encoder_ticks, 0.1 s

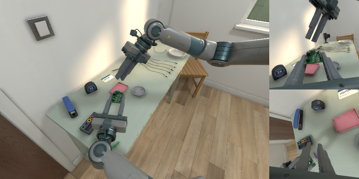R joints 52 30 -42 87 -119 76 66, 763 -156 1005, 37 43 -82, -37 -74 -56, 20. L joints 24 -10 2 70 78 -63 95, 725 -79 953, 43 -90 -1, -90 -43 0, 44. Torso joints 822. Camera 453 230 1390, 37 -62 -69, -85 -53 3
2639,2388,1571,3036,697,2917,2795,20,2320,1934,2076,2850,2930,1327,3128,44,822

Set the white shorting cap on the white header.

2586,2380,1660,2937,756,2854,2902,20,2318,1929,2083,2851,2929,1322,3212,34,822
